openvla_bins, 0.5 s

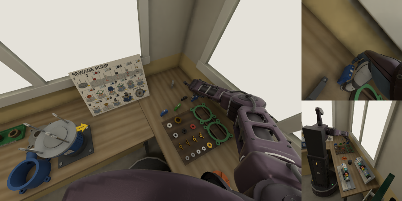R 325 -28 772, 0 56 83, 86 -42 28, 44, tips 13 1 104, 13 78 105, 6 36 62, -8 34 56, -18 33 50. Base. Camera 667, 0 -56 -83

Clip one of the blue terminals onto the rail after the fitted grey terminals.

128 128 128 128 128 128 34 128 141 128 128 113 128 128 128 128 128 128 128 128 128 128 128 128 128
